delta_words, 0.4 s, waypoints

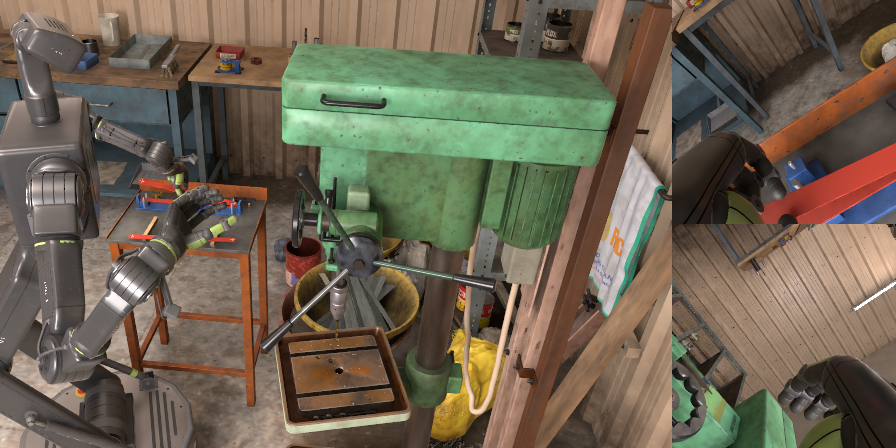R -181 626 1005, 84 -27 46, -44 12 89, 60, tips 15 9 124, 21 84 125, 4 84 125, -12 85 122, -27 87 109. L -468 1079 1842, 9 100 -1, -6 0 -100, 6, tips 17 -32 107, 18 -60 108, 6 -46 62, -10 -43 56, -22 -42 51. Base. Camera 1864, 2 54 84, 100 -4 0

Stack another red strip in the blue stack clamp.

R right 0 tipaway 0 open 1t500500500i500500500m500499500r500499500l500500500 L left 2 down 27 near 1 tipaway 0 close 6t501492495i501505498m500500500r500500500l500500500 B500500500
